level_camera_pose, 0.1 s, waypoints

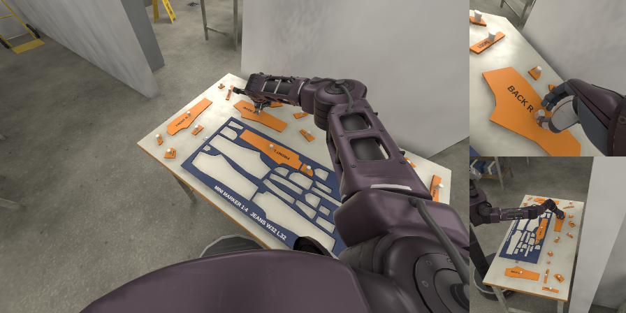R 105 509 563, 0 100 0, 49 0 87, 17, tips 12 24 104, 20 54 105, 5 54 105, -8 34 55, -18 33 50. Base. Camera 1346, 0 85 53, 100 0 0
R526627391500600500549500587017t500500500i500500500m500500500r500500500l500500500 B500500500

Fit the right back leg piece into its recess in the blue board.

R526631391500600500549500587007t500504500i500494500m500493500r500499499
